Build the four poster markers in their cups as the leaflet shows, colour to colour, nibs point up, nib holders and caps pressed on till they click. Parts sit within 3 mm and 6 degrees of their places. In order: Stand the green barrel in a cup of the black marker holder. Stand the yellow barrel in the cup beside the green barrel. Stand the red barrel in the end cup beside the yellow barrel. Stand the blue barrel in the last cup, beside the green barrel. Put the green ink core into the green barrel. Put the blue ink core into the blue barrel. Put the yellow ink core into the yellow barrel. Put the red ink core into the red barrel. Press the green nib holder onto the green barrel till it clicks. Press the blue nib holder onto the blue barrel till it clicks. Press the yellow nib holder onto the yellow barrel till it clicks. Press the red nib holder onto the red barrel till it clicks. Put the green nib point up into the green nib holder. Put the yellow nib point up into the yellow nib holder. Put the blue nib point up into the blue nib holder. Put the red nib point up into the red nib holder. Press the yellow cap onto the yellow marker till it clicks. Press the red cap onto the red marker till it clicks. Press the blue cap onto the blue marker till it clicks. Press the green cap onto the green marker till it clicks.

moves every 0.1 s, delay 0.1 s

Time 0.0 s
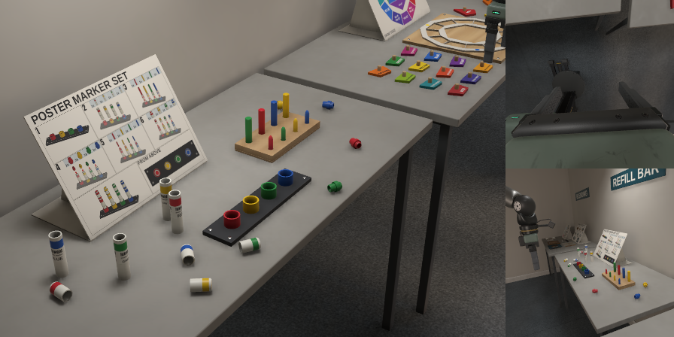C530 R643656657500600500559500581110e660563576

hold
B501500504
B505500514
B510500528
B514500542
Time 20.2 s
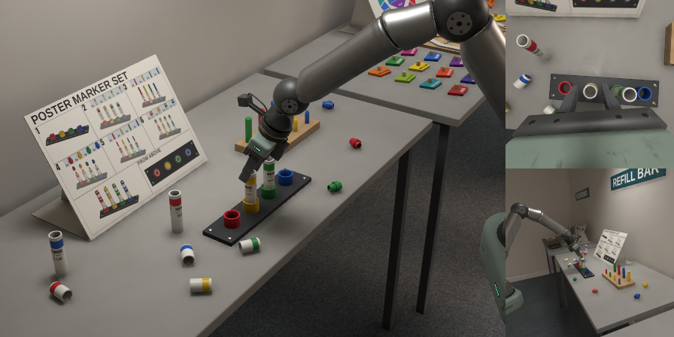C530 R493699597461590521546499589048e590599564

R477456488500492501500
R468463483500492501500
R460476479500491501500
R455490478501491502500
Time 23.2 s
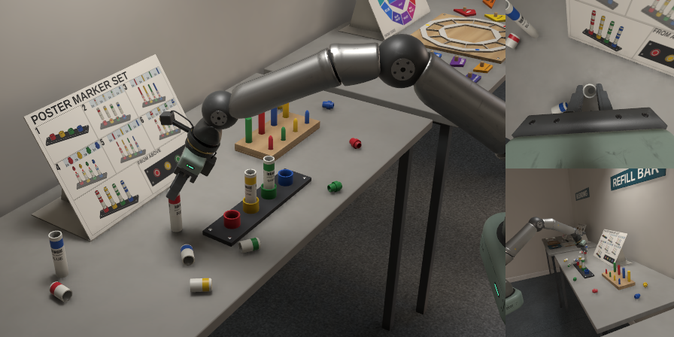C530 R452701580451587507513500599024e566623567

R478479462504492510500
R474484454505492512500
R474488453505491513500
R473492451505491514500
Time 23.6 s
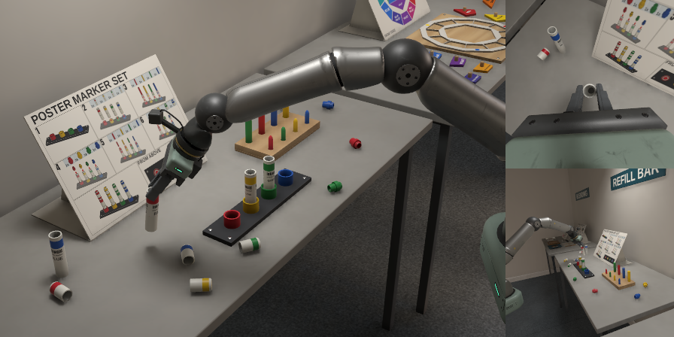C530 R442692563438579506503494600024e566623560

R473495452506491514500
R473497452506491513500
R473500452505491513500
R473503451505490513500
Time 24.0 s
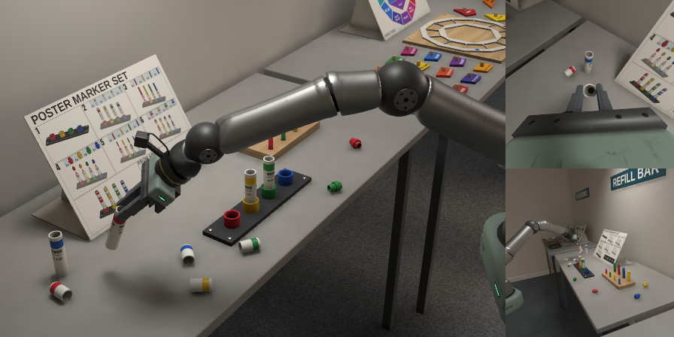C530 R429690542423564503491484598024e562629548

R474505452505491513500
R474509454505491513500
R476514456505491512500
R482518468504494509500
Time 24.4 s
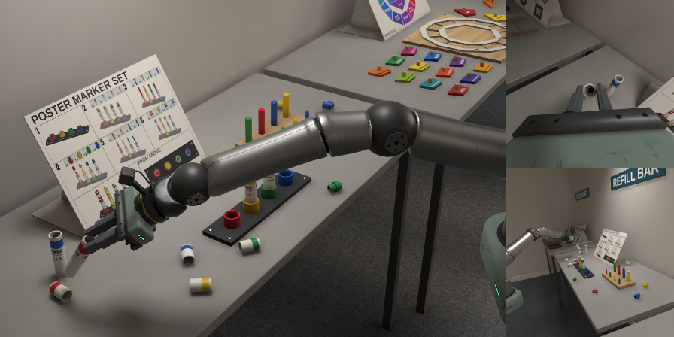C530 R417694521413549496480473594024e556643538

R490519481502497505500
R496512493500499502500
R499504498
hold
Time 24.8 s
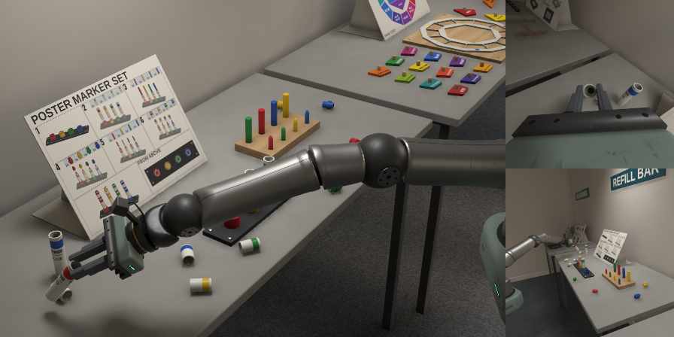C530 R413700514410543493478469593024e553657533

hold
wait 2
R499500501
R499499501
hold
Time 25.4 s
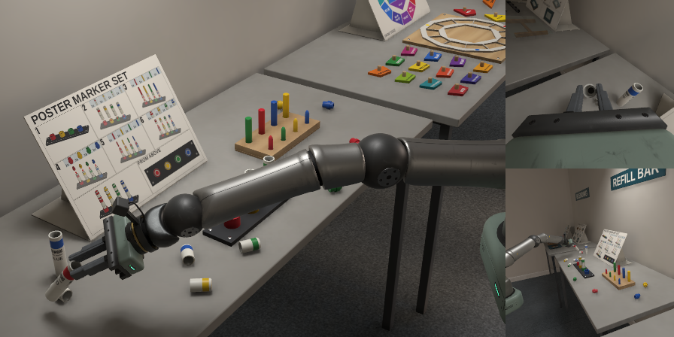C530 R413700514410543493478470593024e553657533

hold
hold
R500508500
R500514500
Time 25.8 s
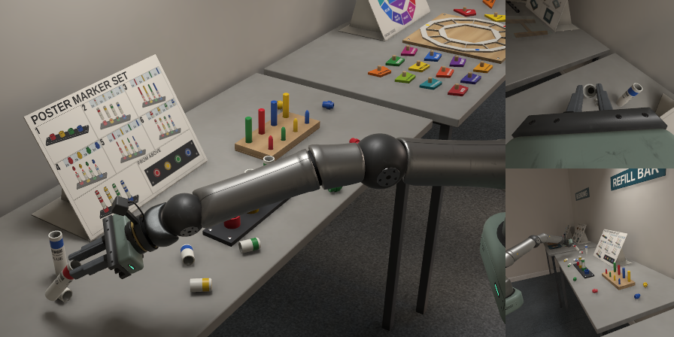C530 R413700514410543493478470593024e553657533

R500515501
R502511502
R502507502
R502503502
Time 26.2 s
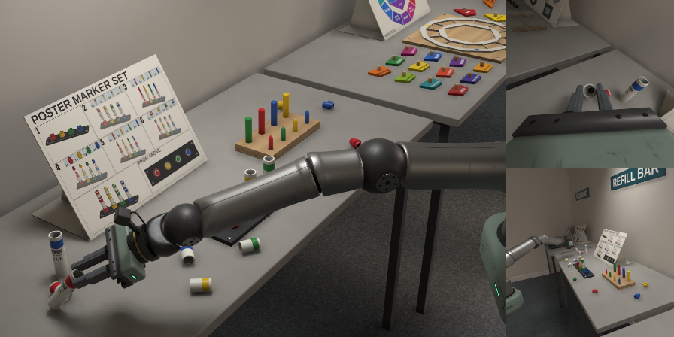C530 R413706514410543493478470593024e553659532

R502501503
R503500504
R504500505
R504500505
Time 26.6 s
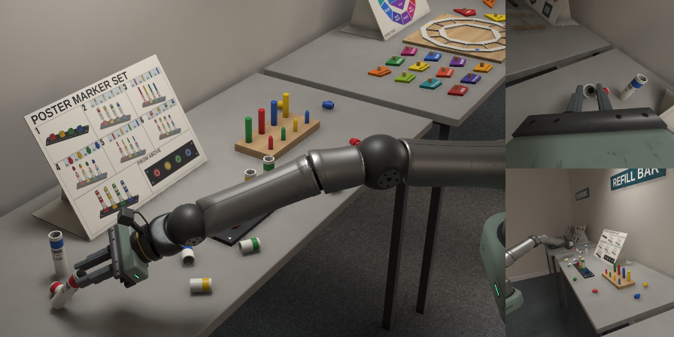C530 R414706516410543493478469593024e553657532

R505500506
R506500507
R506499508
R507501509
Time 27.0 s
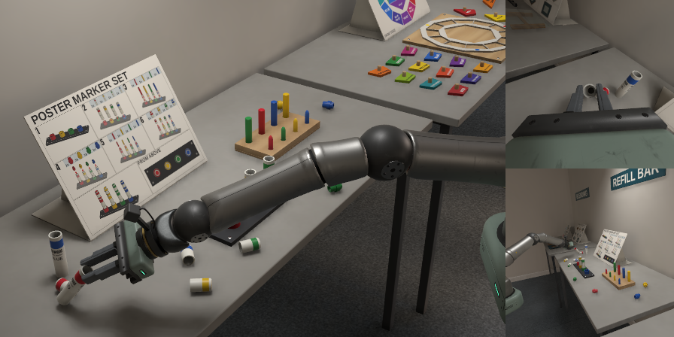C530 R417706518410543493478470593024e555652532

R508500510
R508500509
R507500509
R508500510
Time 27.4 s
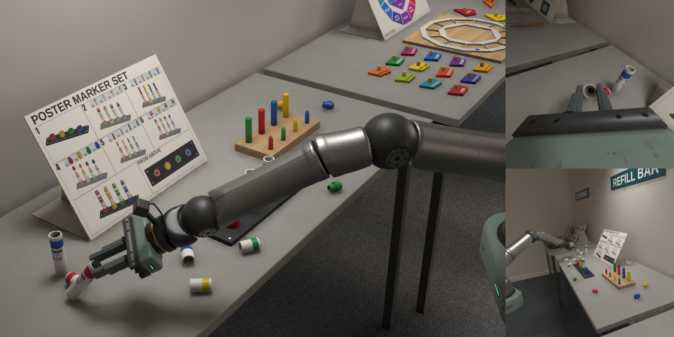C530 R420706522410543493478470593024e556647532

R508499510
R508500509
R507501509
R507499509
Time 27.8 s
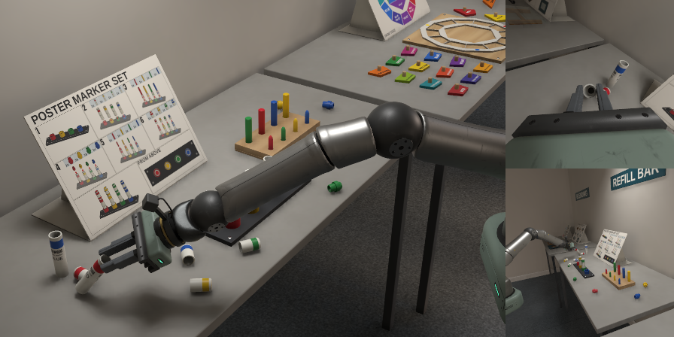C530 R424706527410543493478470593024e558642533

R508500510
R507500509
R506500508
R506500507
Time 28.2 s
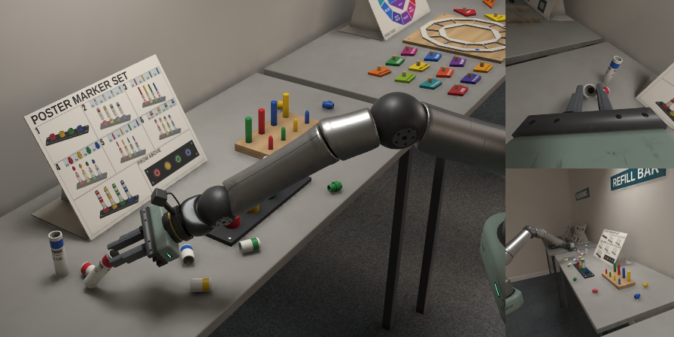C530 R427706530410543493478470593024e559638535

R506500507
R505500506
R505500506
R505500505
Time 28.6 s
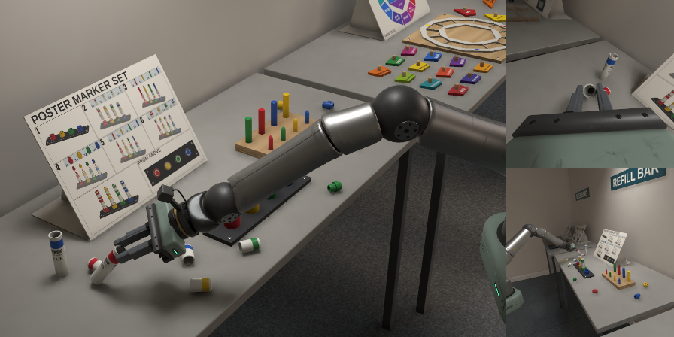C530 R430706534410543493478470593024e561635536

R504500505
R504500505
R504500505
R503500504
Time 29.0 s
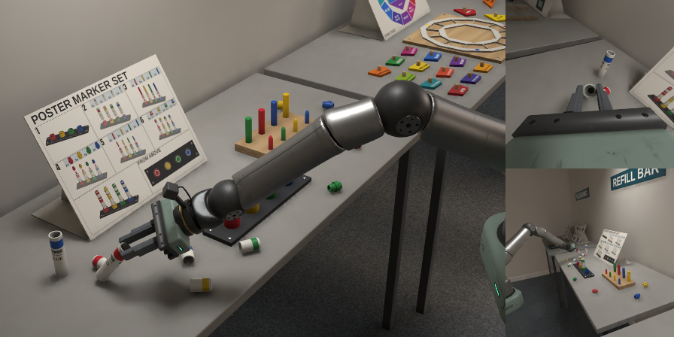C530 R432706536410543493478470593024e561633537

hold
hold
R496496496
R493493491
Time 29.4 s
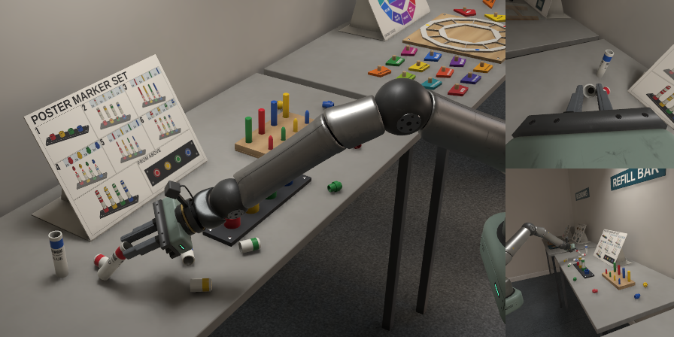C530 R432706536410543493478470593024e562632537

R495495493
hold
hold
R500488500
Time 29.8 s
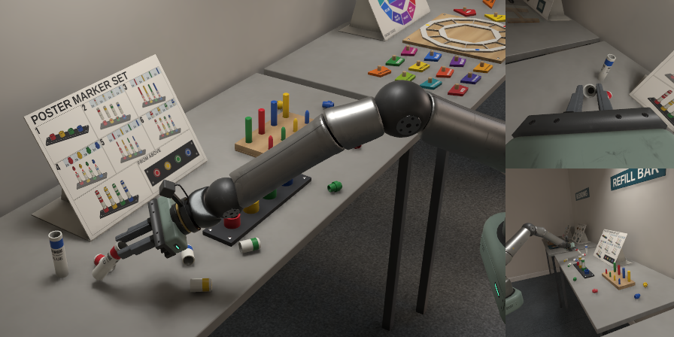C530 R431704534410543493478470593024e561633537

R499476502499501500500
R496473509495505500500
R493480517490509500500
R491487520488511501500
